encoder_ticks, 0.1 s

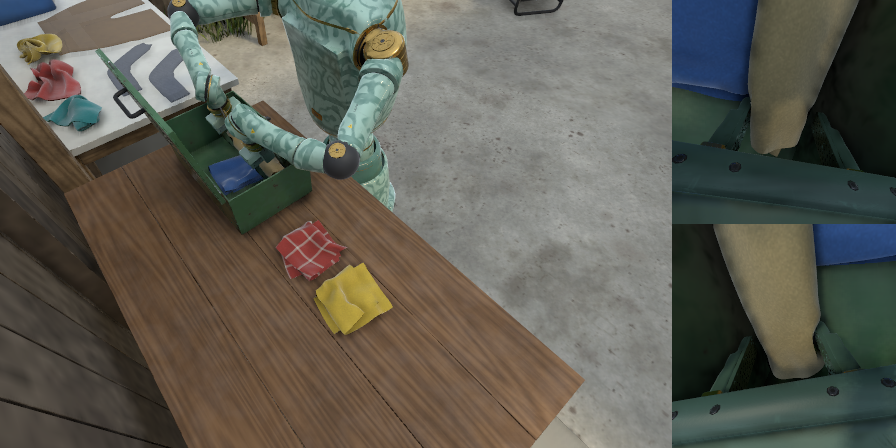R joints 101 25 -107 104 -108 92 -44, 414 -88 37, -25 -1 -97, 97 3 -25, 64. L joints 80 31 -82 106 126 -118 26, 409 109 37, -26 -1 -96, -96 -4 26, 65. Torso joints 256. Base. Camera 755 888 863, -35 -47 -81, -78 62 -2
3198,2335,828,3228,824,3097,1547,64,2962,2404,1114,3259,3487,709,2349,65,256,0,0,2048

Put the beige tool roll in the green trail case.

3234,2335,843,3222,854,3132,1520,64,3013,2402,1111,3251,3547,692,2359,64,256,0,0,2048
